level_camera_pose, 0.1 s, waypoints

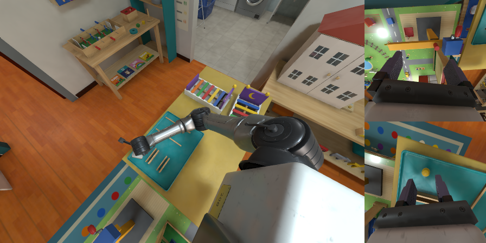R -253 721 152, -34 94 6, 17 0 99, 44. L -368 467 -279, -4 100 9, 76 -2 65, 94. Base. Head -57 64. Camera 795, 0 90 43, 100 0 0
R437680288466594506517500599044 L408617180496600509576498565094 B500500500 E500500

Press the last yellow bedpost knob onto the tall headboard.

R434683289 E501500
